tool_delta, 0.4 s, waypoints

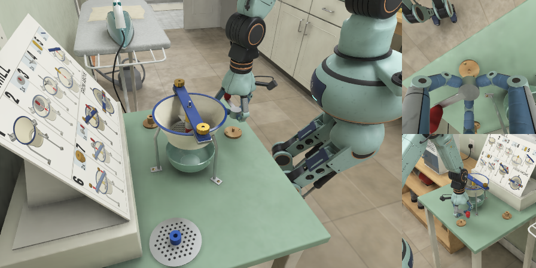R 112 453 663, 0 100 0, -69 0 -72, 28, tips 0 -22 131, 20 10 131, -19 11 131. Camera 1263, 1 62 78, 100 -2 0

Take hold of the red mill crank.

R499524399500500499485t500516490i477488482m522487482
